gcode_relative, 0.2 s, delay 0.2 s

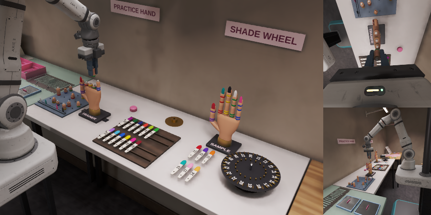R 503 57 1028, 0 0 -100, 100 1 0, 17. Base. Camera -357 -896 1558, 72 49 -49, 58 -82 4

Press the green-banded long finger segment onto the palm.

G91 G1 X0.0 Y0.0 Z0.0 A0.0 B0.0 C0.0 S0.0
